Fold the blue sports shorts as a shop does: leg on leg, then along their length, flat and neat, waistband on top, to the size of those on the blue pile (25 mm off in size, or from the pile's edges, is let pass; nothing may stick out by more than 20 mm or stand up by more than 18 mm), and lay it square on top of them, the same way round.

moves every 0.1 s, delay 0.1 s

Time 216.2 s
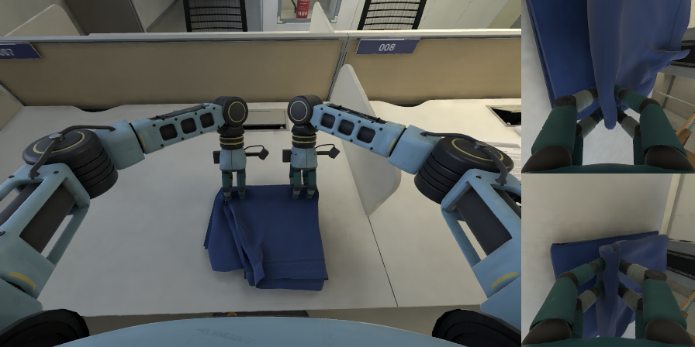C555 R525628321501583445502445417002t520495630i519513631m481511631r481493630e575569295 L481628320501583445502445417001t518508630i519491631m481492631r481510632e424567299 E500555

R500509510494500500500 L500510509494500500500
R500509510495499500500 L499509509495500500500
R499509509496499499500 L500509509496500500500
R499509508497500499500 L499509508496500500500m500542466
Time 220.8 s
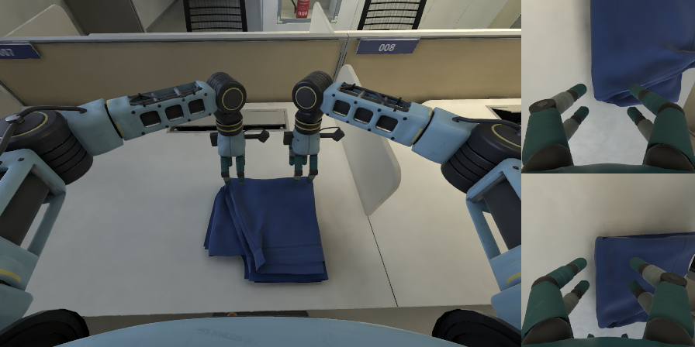C555 R525618334501598482502482402057t519464631i519537631m481537631r481464631e583560294 L480619333501598481502481402056t519536631i519463631m481463631r481537631e417557299 E500555

L500491498503500500500
R500497499
hold
hold
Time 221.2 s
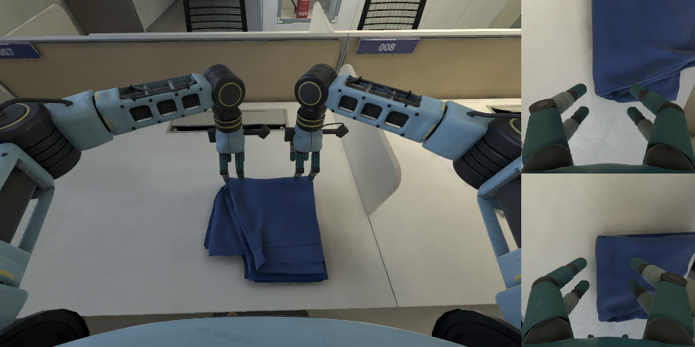C555 R525615333501599486502486401057t519464631i519537631m481537631r481464631e585558294 L480614332500599486502486401056t519536631i519463631m481463631r481537631e415554299 E500555

hold
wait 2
L499500500
hold
hold
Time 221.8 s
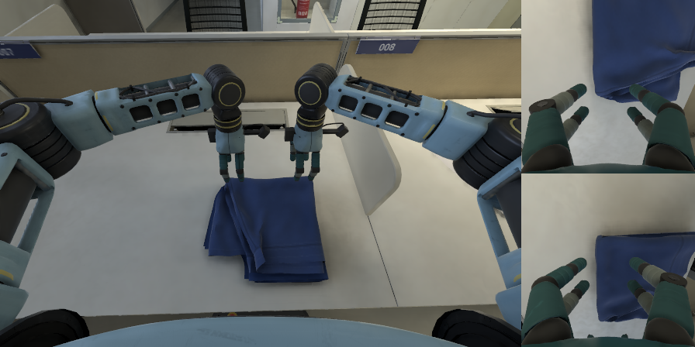C555 R525614333501599486502486401057t519464631i519537631m481537631r481464631e585558294 L480614332500599486502486401056t519536631i519463631m481463631r481537631e415554299 E500555

hold
R505498493501500500500 L504500490501507501500t500495500i500505500m500505500r500495500
R510498487502501500500 L507499481502514501500
R514497482 L511499474503520501500t500495500i500505500m500505500r500495500
R516497480503501501500 L512499472503523501500t500495500i500505500m500505500r500495500
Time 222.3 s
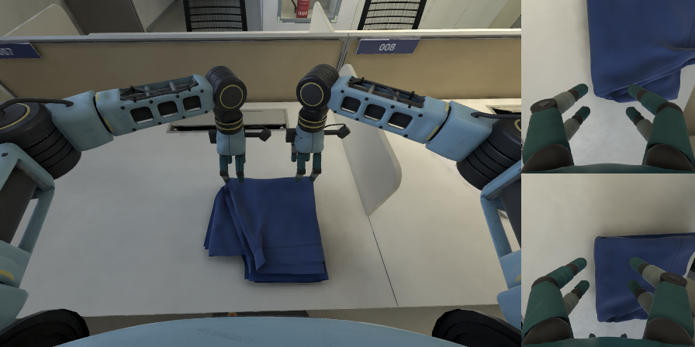C555 R526614332501599487502487401057t519464631i519537631m481537631r481464631e587558293 L481615330499599487496487401050t519533631i519466631m481466631r481534631e416554299 E500555

R516496479 L512499472503523502500t500495500i500505500m500505500r500495500
R516497480503501500500 L511500472503523502500t500495500i500505500m500505500r500495500
R516497480 L511499472503523501500t500495500i500505500m500505500r500495500
R515497480502501500500 L511500472503523501500t500495500i500505500m500505500r500495500
